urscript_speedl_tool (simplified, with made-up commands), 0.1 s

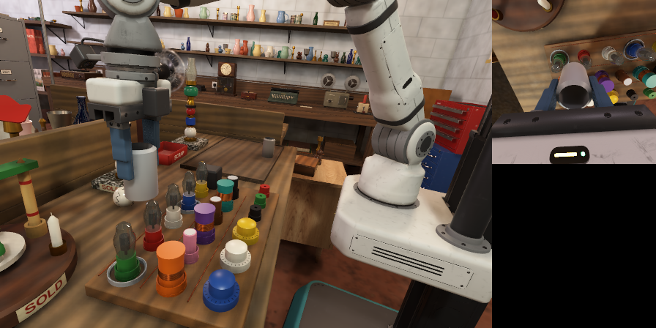R -147 145 355, 1 100 0, 28 -1 96, 48. Camera 340, 3 35 94, 100 -9 0

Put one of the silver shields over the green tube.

speedl(in_tool([0.000, -0.102, 0.039, 0.02, 0.00, -0.06]), a=5)
rq_move(156)
